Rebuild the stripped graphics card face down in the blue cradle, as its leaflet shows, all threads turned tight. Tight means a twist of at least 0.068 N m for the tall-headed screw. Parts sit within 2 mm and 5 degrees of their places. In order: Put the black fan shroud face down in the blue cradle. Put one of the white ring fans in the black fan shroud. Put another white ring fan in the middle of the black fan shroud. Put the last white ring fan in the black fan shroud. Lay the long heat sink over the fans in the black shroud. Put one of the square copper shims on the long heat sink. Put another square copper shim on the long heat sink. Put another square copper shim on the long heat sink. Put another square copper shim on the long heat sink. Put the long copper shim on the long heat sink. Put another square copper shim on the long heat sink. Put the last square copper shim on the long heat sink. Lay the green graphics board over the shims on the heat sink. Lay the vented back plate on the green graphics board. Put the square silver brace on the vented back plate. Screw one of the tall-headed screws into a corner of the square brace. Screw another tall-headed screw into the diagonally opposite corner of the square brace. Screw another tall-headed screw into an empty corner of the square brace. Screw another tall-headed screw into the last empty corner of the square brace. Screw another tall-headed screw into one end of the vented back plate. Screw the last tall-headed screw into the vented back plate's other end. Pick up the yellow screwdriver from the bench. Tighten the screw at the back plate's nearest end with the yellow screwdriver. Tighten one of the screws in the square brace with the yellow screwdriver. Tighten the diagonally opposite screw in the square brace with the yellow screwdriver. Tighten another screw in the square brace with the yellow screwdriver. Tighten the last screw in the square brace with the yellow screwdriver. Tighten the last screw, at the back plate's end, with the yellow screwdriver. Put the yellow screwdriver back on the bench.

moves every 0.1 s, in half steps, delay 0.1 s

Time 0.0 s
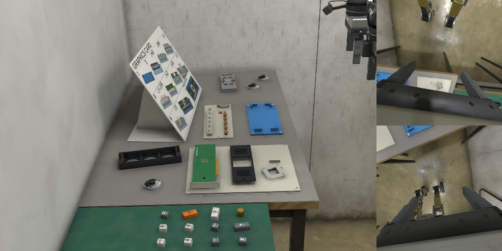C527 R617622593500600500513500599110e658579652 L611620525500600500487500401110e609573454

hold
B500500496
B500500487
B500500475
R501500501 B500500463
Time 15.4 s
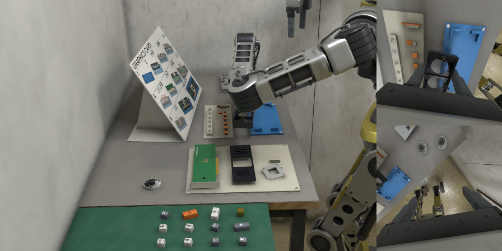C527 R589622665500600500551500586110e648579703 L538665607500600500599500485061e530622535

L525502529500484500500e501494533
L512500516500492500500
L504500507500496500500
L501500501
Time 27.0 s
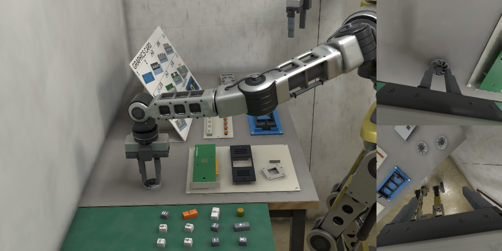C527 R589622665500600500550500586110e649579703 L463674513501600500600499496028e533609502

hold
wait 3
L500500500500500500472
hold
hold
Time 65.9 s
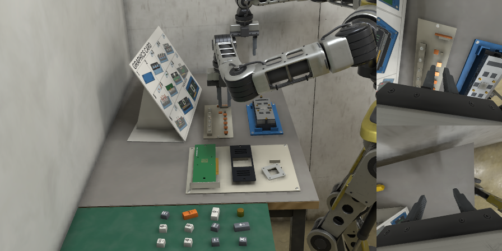C527 R544651693500600500600500497067e616591694 L519668611500600500600500495019e528617539

L501534501
L500522500
L500510500
hold
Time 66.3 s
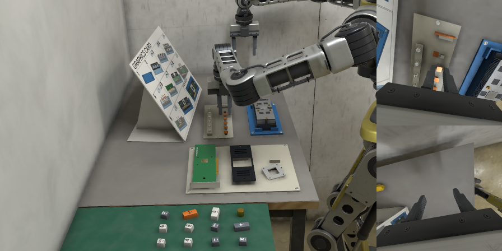C527 R544651693500600500600500497067e616591694 L519674611500600500600500496019e529620539

L500500500
hold
hold
L500500500500500500480
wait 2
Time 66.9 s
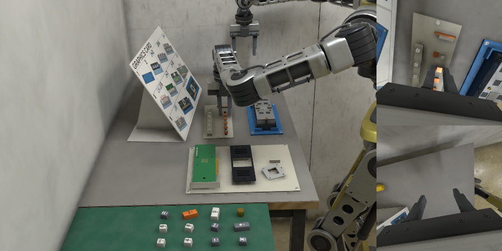C527 R544651693500600500600500497067e616591694 L519675611500600500600500496019e529620539

hold
L500492500
L500478500
L516464496
L544456488
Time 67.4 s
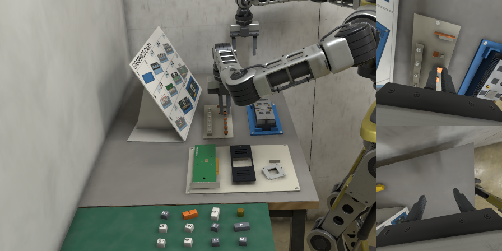C527 R544651693500600500600500497067e616591694 L519673611500600500600500496012e529619539

L570458483
L585468479
L585478479
L574484482
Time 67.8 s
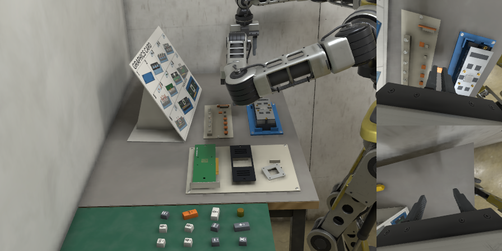C527 R544651693500600500600500497067e616591694 L530665608500600501600500496012e528618536

L556488486
L538492491
L520496495
L507500499
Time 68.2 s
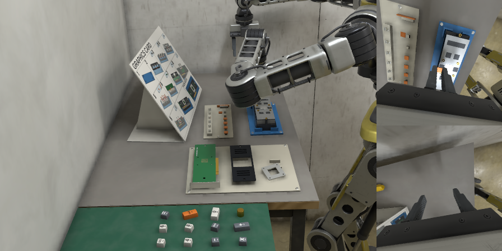C527 R544651693500600500600500497067e616591694 L545661604500600500600500496012e529618535

hold
L500500500
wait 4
L500512500
L500524497
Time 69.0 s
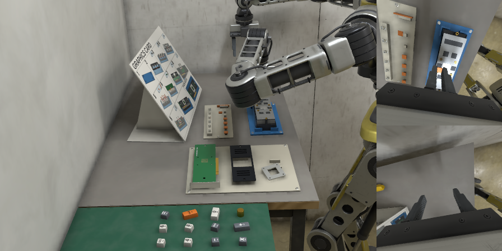C527 R544651693500600500600500497067e616591694 L546661604500600500600500496012e529619535

L500526497
L500522500
L500512500
L500504500
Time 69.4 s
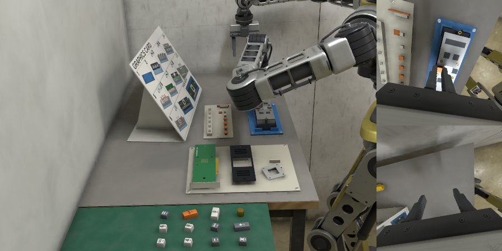C527 R544651693500600500600500497067e616591694 L546666604500600500600500496012e530621534

hold
hold
hold
L500500500500500500510
L500500500500500500505
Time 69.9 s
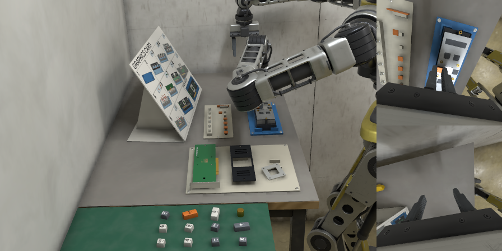C527 R544651693500600500600500497067e616591694 L546667604500600500600500496014e530621534

hold
hold
L500492500
L497480500
L478476494
